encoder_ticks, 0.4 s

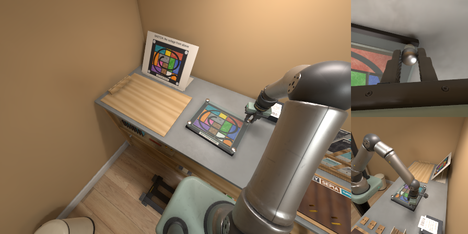R joints -12 38 -10 99 9 43 -17, 574 43 55, 0 0 -100, 24 -97 0, 24. Torso joints 509. Base. Camera -6 188 690, 49 30 -82, 53 -85 0
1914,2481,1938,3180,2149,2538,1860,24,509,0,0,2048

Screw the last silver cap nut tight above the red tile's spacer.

1799,2499,1785,3185,2285,2553,2384,0,509,0,0,2048
